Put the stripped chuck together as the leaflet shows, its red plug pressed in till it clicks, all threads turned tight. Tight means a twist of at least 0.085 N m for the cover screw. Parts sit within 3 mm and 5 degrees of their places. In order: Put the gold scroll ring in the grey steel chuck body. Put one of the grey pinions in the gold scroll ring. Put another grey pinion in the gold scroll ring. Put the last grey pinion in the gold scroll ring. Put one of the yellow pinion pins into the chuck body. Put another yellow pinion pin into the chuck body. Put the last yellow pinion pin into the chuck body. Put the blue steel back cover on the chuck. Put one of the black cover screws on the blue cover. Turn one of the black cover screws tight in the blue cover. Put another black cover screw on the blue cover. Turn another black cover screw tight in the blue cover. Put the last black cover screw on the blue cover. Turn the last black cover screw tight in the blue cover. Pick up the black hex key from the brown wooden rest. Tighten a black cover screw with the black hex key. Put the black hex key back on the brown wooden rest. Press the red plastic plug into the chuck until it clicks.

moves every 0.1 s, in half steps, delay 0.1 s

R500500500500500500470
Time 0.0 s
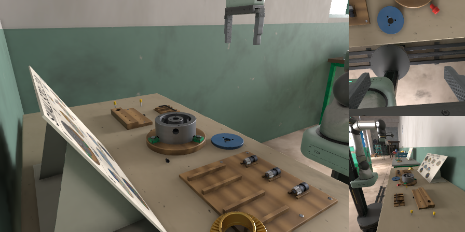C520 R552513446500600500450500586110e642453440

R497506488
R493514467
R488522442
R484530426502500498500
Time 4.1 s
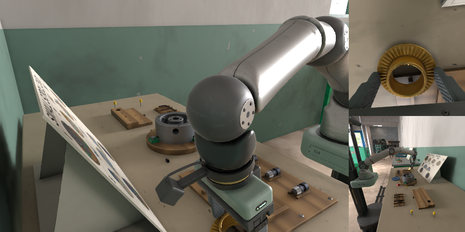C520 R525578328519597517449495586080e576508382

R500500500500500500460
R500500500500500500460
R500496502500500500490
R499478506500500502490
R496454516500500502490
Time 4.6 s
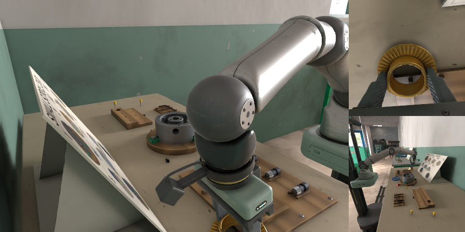C520 R525578328519597517449495586056e576508383

R489442545496500504500
R480446576495500506500
R475448602495500506500
R472458614493500505500
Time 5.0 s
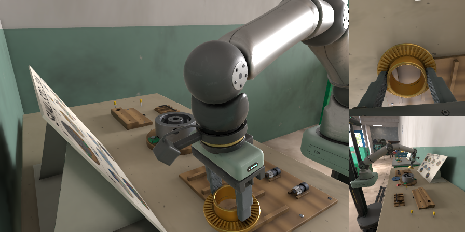C520 R523568338516598515449495586057e578496391

R469464621493500505500
R469466623495500506500
R471468622497500506500
R471470624497500506500
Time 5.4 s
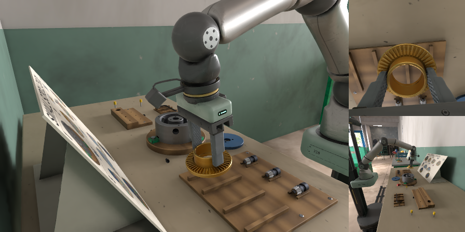C520 R516561364512599510449497586057e582481408

R471474624495500506500
R469476623495500506500
R469476623495500506500
R469478621495500506500
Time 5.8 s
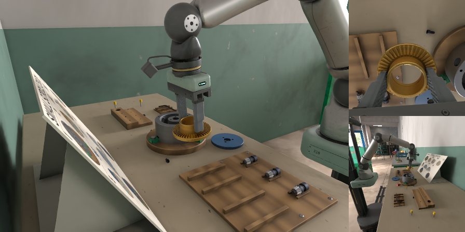C520 R510556388508599507449498586057e585473422

R472484618495500506500e506488557
R473490610495500506500
R478500594495502506500
R482510573495500506500
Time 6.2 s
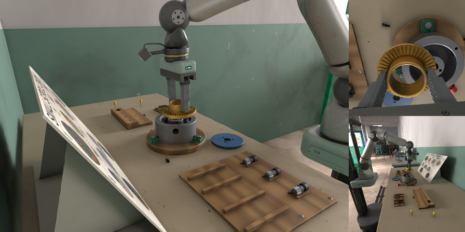C520 R503552418503600502449500586057e586470434

R489520543498500504500
R496526520
R500518504
hold
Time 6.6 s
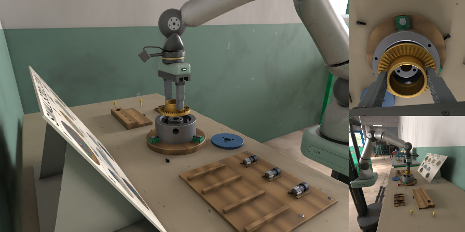C520 R500557428500600500450500587057e586471438

hold
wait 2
R502498498
R502502498
R502504498
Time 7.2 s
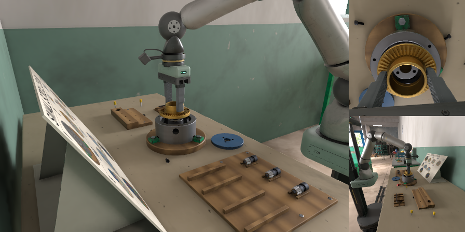C520 R500558428500600500450500587057e585471438

R502506498
R502510498
R502516500
R502522500
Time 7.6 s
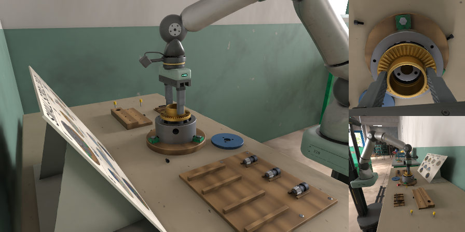C520 R500560428500600500450500587057e585471438

R500526500
R500526500
R500526500
R500522500
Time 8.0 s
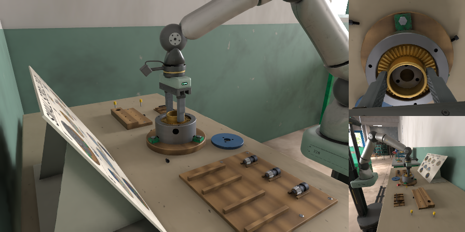C520 R500566428500600500450500587057e583473438

R500518500
R500508500
hold
R502498500
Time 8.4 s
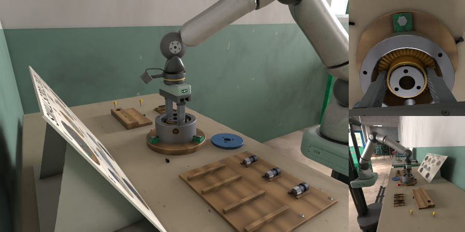C520 R500571428500600500450500587057e582474438

hold
R500500500500500502510
R500500500
hold
hold
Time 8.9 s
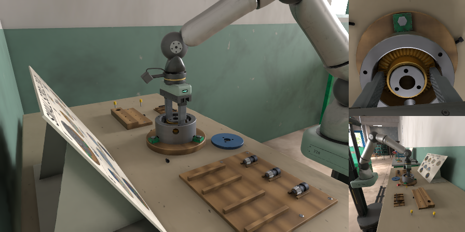C520 R500571428499600500450500586067e582473438

R500498500
R500476500
R506454497
R535448477
R563454456
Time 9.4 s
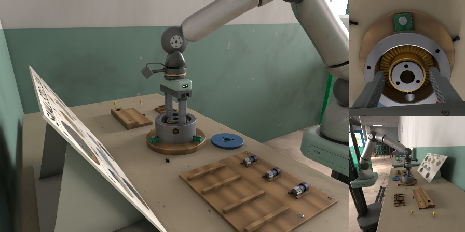C520 R501566428499600500450500587067e584472438

R589472439500500498500
R602492430
R606504427
R608508425
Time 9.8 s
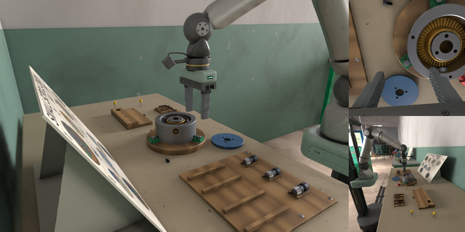C520 R519560416499600500450500586067e599463434

R606514427
R604520430
R589528441
R569536453
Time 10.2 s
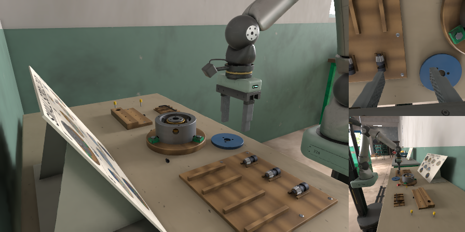C520 R543563399499600500450500586067e614457431

R543542470
R520542486
R506528497
hold
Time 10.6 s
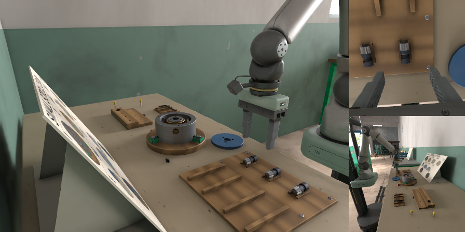C520 R553571392500600500450500586067e615457429

hold
hold
R498522500500500500468
R498542498
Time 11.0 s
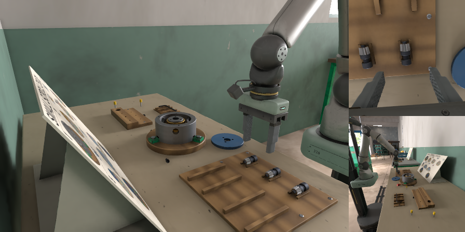C520 R554573392500600500450500586067e614457429

R500544498
R500534500
R500520500
R500506500
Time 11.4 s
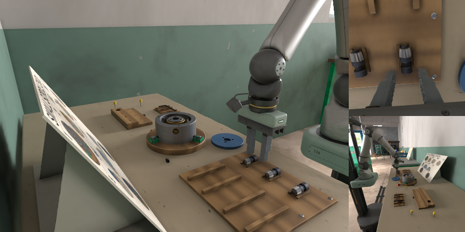C520 R553581392500600500450500587035e608459427

hold
hold
R500500500500500500466
hold
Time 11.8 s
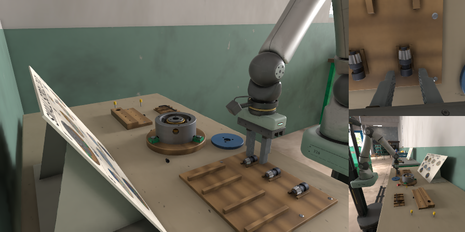C520 R553582392500600500450500586035e608460426

hold
hold
R500496500
R500478502
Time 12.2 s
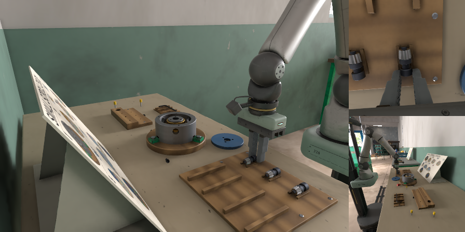C520 R553582392500600500450500586017e608460426

R497458512
R486454541
R474462572
R466474597
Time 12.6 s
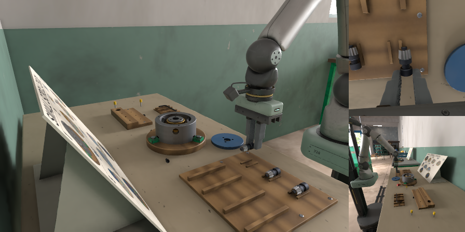C520 R551574399500600500450500586017e613457429

R460486612500500502500
R458494618
R456498616
R455500608
